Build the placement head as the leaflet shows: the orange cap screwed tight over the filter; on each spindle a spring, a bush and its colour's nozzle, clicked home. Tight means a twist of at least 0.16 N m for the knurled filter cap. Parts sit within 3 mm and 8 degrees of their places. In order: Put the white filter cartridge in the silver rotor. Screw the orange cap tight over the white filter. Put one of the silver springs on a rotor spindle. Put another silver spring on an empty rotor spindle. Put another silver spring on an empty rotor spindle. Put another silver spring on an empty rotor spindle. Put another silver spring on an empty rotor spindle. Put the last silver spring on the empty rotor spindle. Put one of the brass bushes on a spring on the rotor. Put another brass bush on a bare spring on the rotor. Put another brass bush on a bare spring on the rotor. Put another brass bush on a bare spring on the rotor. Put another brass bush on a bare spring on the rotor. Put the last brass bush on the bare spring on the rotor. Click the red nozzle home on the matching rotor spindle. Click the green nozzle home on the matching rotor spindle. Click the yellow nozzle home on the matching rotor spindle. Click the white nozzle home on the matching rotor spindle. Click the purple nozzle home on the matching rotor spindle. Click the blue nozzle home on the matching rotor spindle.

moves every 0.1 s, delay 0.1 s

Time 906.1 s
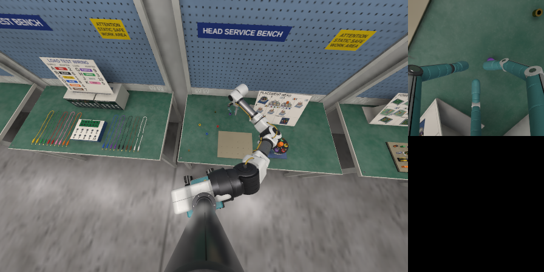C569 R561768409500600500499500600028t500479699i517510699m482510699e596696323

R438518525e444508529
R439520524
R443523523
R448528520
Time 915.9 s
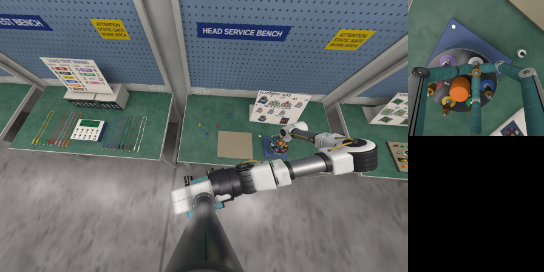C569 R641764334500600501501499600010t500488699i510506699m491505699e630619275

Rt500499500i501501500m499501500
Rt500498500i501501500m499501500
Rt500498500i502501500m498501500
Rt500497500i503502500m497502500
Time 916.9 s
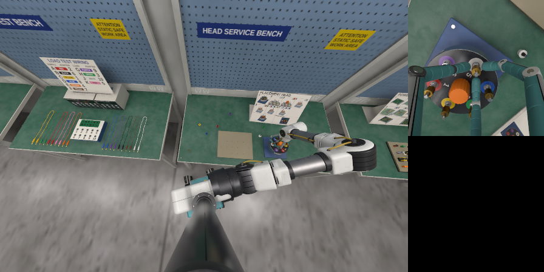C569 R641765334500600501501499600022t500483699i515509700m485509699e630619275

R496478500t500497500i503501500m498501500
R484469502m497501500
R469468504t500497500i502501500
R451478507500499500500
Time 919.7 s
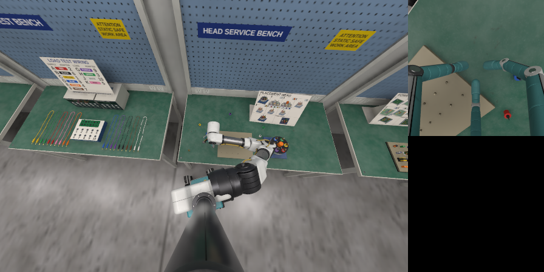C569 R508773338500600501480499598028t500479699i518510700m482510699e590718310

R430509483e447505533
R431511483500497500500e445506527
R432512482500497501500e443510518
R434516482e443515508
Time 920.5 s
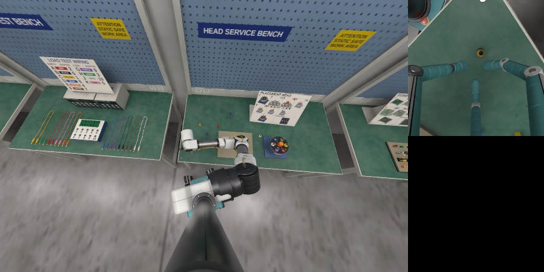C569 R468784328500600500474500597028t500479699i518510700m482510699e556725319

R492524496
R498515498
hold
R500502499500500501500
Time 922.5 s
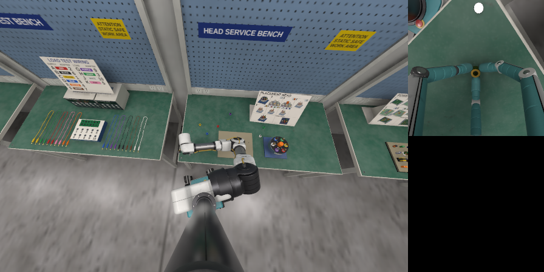C569 R466792327500600500473500596013t500487700i510506700m488507699e556727318

Rt500501500i498499499m501500500
Rt500505498i493496497m506497498
Rt500509496i488493494m511493495
hold
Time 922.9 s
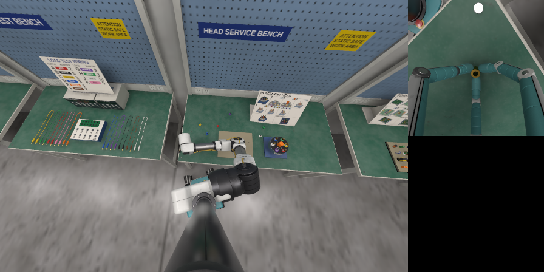C569 R466792327500600500473500596011t500489700i509506700m489507700e556727318

hold
Ri490493496
hold
hold
R501489499
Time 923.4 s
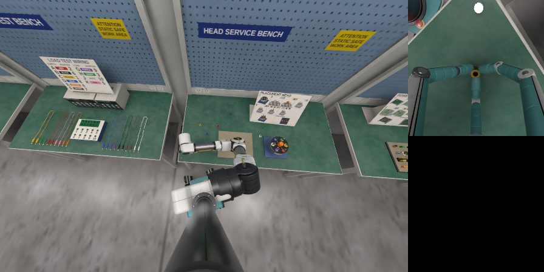C569 R466792327500600500473500596010t500489699i508506699m489506699e556727318

R504479500
R516470503500501500500
R530467507500502500500
R547470512
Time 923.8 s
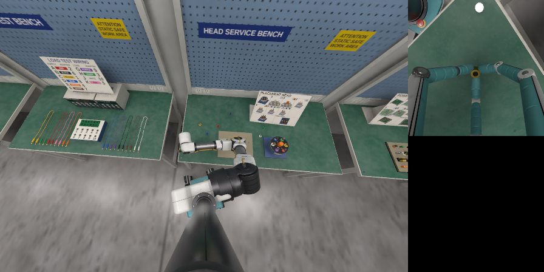C569 R468786328500600500473500596010t500489699i508506699m489506699e560725319

R558474514500502500500e556480502
R565480516500503499500i491492496e563476498
R567483516500503499500e565473494
R567486515500504499500e566470490
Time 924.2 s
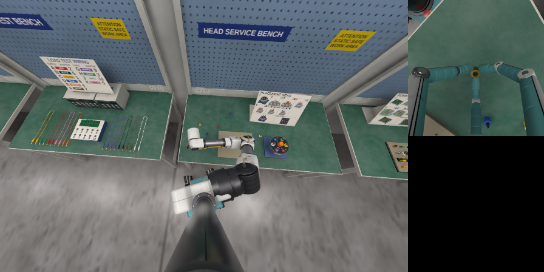C569 R486778332500600501476499597010t500489699i509505699m490506699e578718318

R568487514e566467486
R568487513500504500500
R569486512500504500500
R569486511500504499500
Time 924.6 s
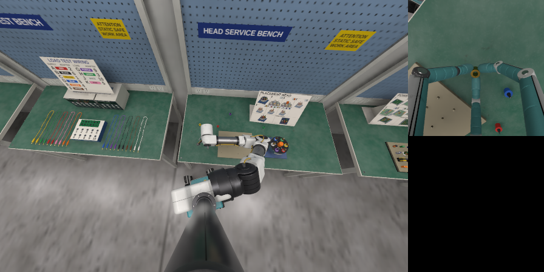C569 R505774337500600501479499598010t500489699i509505699m490506699e594711315

R569486509500504499500
R569486508500504499500
R569486506500504500500
R570486505500504500500
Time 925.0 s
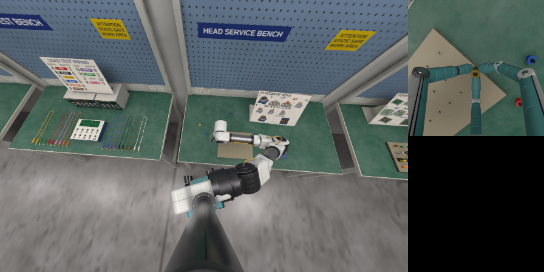C569 R530770341500600501484499599010t500489699i509505699m490506699e617692304

R569486502500505500500
R570486500500505499500
R569486498500505500500
R570486497500504500500
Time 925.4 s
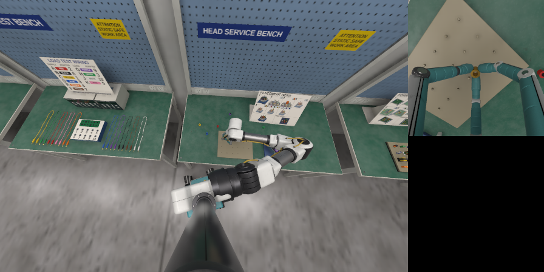C569 R550766342500600501489499599010t500489699i509505699m490506699e627675296

R570486495500504500500
R570485493500504500500
R569485490500505500500e503424468
R569485488500505500500e499432467
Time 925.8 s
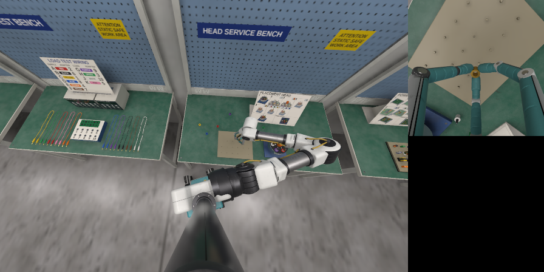C569 R575762340500600500494500600010t500489699i509505699m490506699e634641284

R569486486500504500500
R569486485500504500500
R569486483500504500500
R568486482500504500500
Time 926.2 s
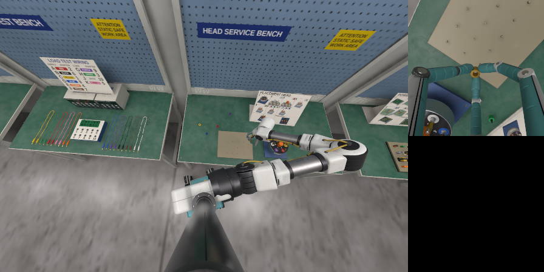C569 R595758337499600500498500600010t500489699i509505699m490506699e632627276

R568486481500504499500
R567486480501503499500i490494496m509493496
R567487479500503499500
R566489478500503499500
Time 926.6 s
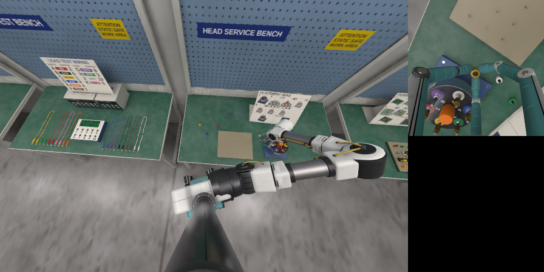C569 R617754331500600501503499600010t500489699i509505699m490506699e629614268

R564493479500503500500
R557501480
R547508484500502500500
R531515488
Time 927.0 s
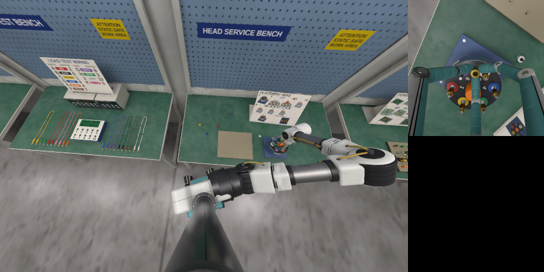C569 R640752324499600501506499600010t500489699i509505699m489506699e628610263

R517517493
R506513497i491492496
hold
hold
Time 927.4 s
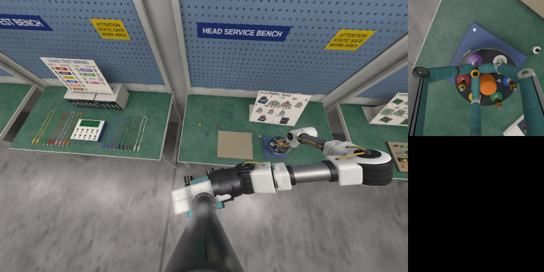C569 R646757322499600501507499600010t500489699i509505699m489506699e628613264

hold
R498499499
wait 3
R498499500
hold
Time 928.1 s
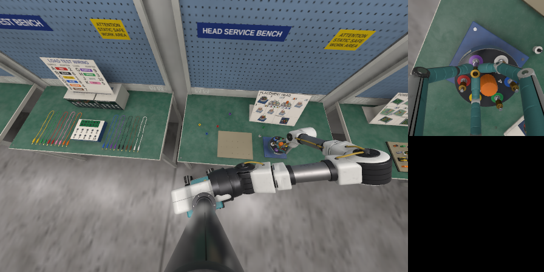C569 R646758322500600501507499600010t500489699i509505699m489506699e629613264

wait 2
R498500500
R498501500
R498503500
R499504500
R499505499
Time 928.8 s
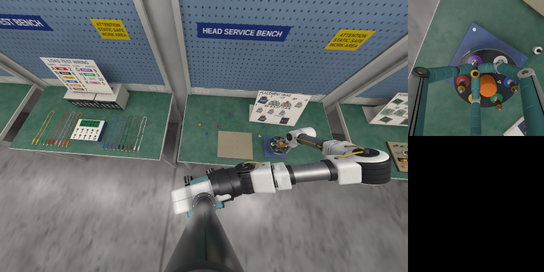C569 R646758322500600501507499600010t500489699i509505699m489506699e629613265

R499504499
R499503499i491494496m510494496
hold
hold
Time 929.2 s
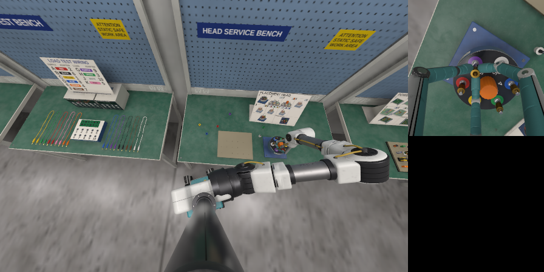C569 R646760322500600501507499600010t500489699i509505699m489506699e629614266

hold
R499504499
R499509499
R499512499
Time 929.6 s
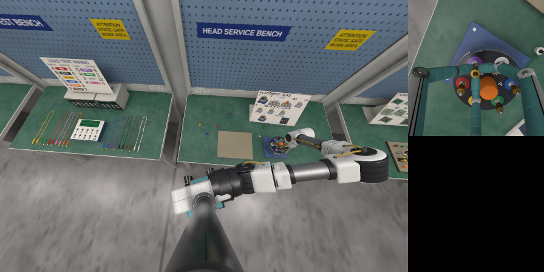C569 R646762322500600501507499600010t500489699i509505699m490506699e630615266

R498511500t500506498i493495497m507495497
R498507499t500502499i498498499m502498499
R498503499t500499500i501500500m499500500
Rt500499500i501501500m499501500
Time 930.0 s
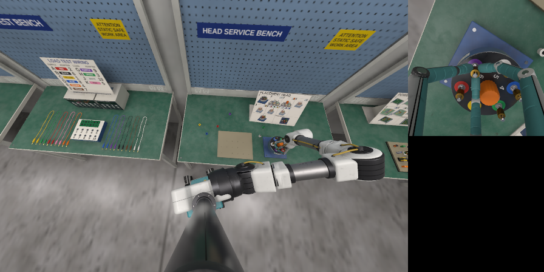C569 R646765322499600501507499600011t500488699i509505699m489506699e630617268

Rt500498500i502501500m499501500
Rt500498500i502501500m498501500
Rt500497500i503502500m497502500
Ri504502500m498501500
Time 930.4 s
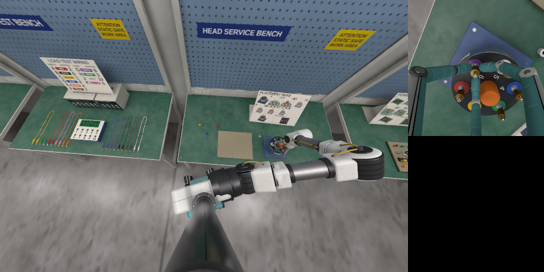C569 R646765322500600501507499600016t500485699i512507700m487507699e630617268

Rt500498500
hold
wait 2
R499488499
R497478500t500497500i502502500m497502500
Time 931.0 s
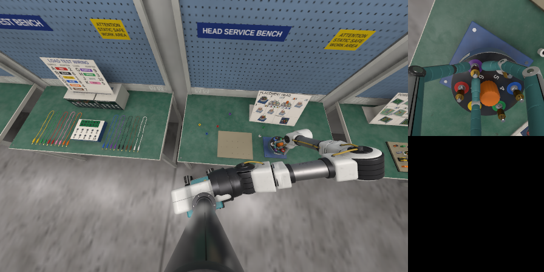C569 R646765322500600501507499600022t500483699i515508700m485508699e630617268

R486470506t500494500i505503500m494503500
R472471513e497492493
R456480523m497502500
R446492529500501500500
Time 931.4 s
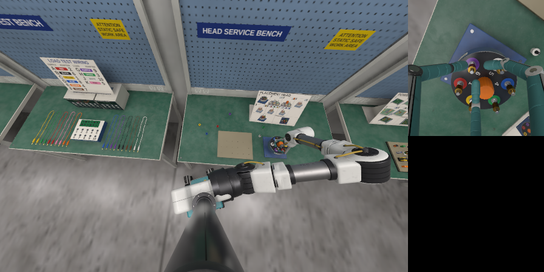C569 R643758324500600501507499600032t500477699i519511700m480511699e628613265

R440503532
R437510533
R437513532
R436514532
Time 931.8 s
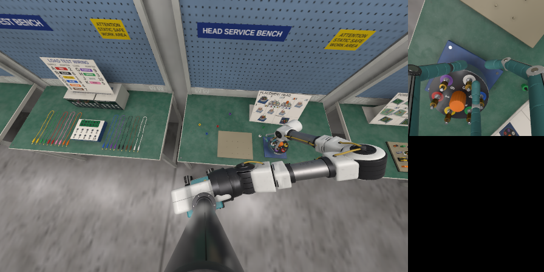C569 R625757334500600501508499600034t500477699i520511700m480512699e630616270

R437513532500501500500
R437513532
R438513532
R438513533501501500500
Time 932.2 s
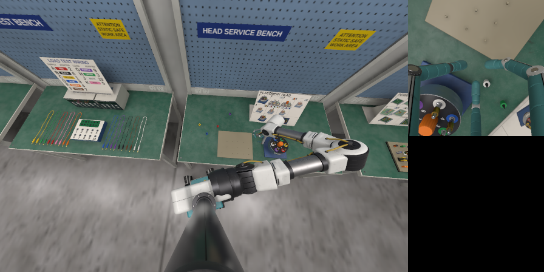C569 R603762346500600500508500600034t500477699i520511700m480512699e633634281

R437513533
R437513533501501500500
R437513532
R437513532500501500500
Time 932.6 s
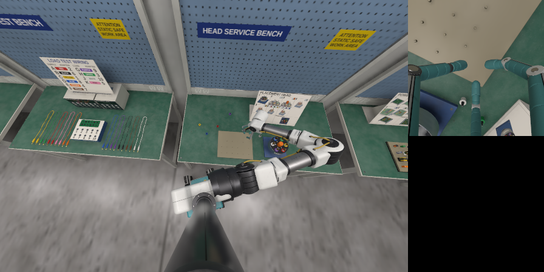C569 R586766355500600500509500600034t500477699i520511700m480512699e633651288

R438513532e473571535
R437513532500501500500e467565537
R438513532
R437513532501501499500
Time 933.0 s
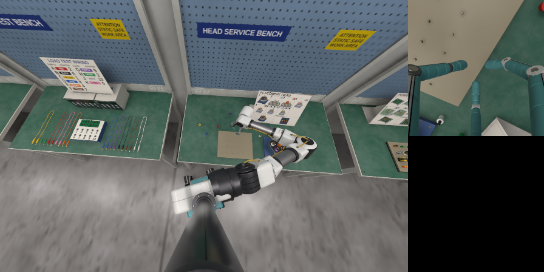C569 R566771366500600500510500599034t500477699i520511700m480512699e625676299

R438513532
R438515531
R441519529501501500500
R446523527
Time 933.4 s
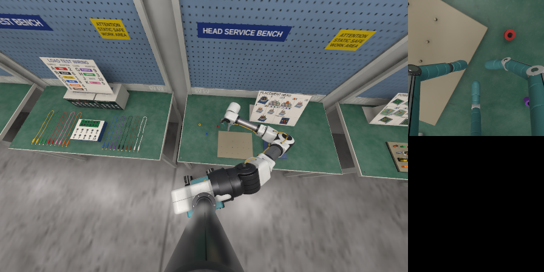C569 R546776376500600500511500599034t500477699i520511700m480512699e610693311

R458529520
R471531514
R484530506
R493524502
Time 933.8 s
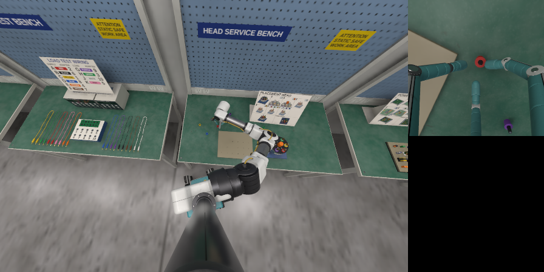C569 R532785384500600500512500599034t500477699i520511700m480512699e596703319

R498515500
hold
hold
hold
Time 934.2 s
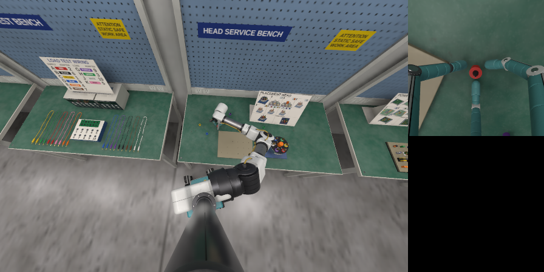C569 R531791385500600500512500599034t500477699i520511700m480512699e593706319

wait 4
R500498498
hold
hold
hold
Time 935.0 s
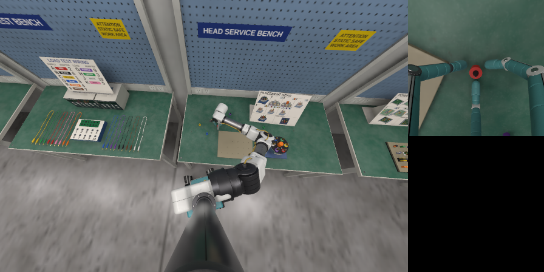C569 R531791385500600501512500599034t500477699i520511700m480512699e594706319

R500499499t500502500i497499500m502499500
R500500499499501500500i496498499m503498499
Rt500506498i491495497m508495498
Rt500504500i497498500m503498500
Rt500503501i498499501m502499501
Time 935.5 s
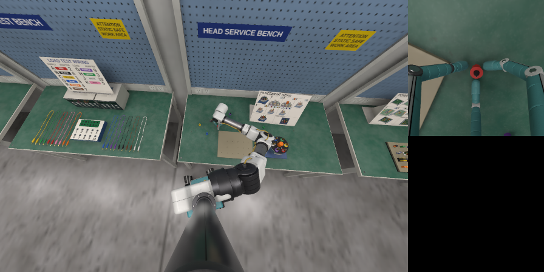C569 R531791385500600500513500599022t500481698i514508698m485508698e593706319

Rt500502501i499499501m501499501
Rt500504500i497498500m503498500
Rt500505500i496498500m504498500
Rt500505500i497498500
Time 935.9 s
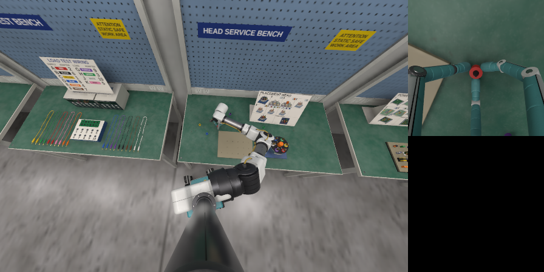C569 R531791385500600500513500599018t500484699i513507699m486507699e593706319

Rt500499500i501500500m503498500
Rt500503499i496497499m504498499
Rt500508497i491494496m509495496
Rt500507498i492496497m505497498
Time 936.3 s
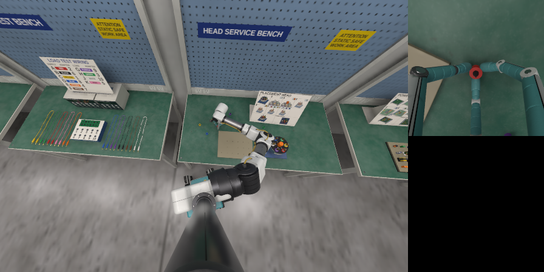C569 R531791385500600500513500599015t500486700i512507699m488506699e593706319

Rm505497498
hold
hold
R500488499m506496498
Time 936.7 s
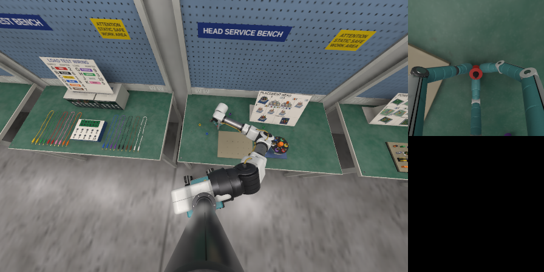C569 R531791385500600500513500599013t500487699i511507699m489507699e593706319

R503477497
R514466492
R529463484
R544466477e546468479
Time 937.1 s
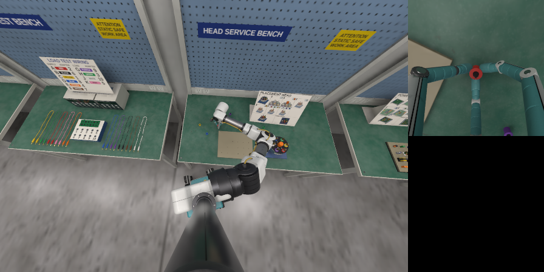C569 R532786384500600500513500599013t500487699i511507699m489506699e596704318

R555471471
R561476469500499500500
R563480467
R564481466
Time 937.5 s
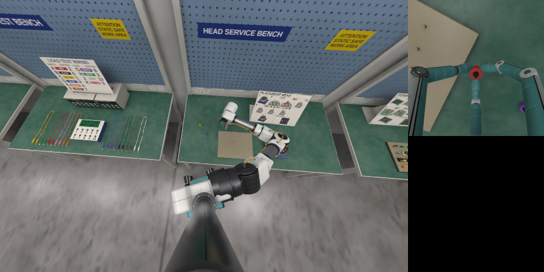C569 R548777377500600500513500599013t500487699i511507699m489506699e611693311

R564482466500500500500
R564482467
R564483466
R564482467500500500500
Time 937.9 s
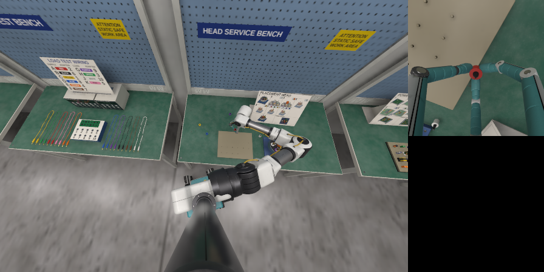C569 R568772366500600501512499599013t500487699i511507699m489506699e626675298

R564482467
R564482467501500500500
R564482466e505425469
R564483466
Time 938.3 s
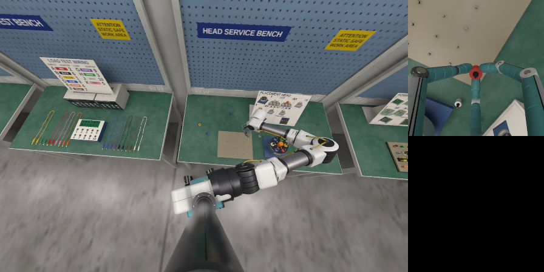C569 R589766356500600501512499599013t500487699i511507699m489506699e633650287

R564482466
R565483466
R565482466500500499500i494495498
R565482467
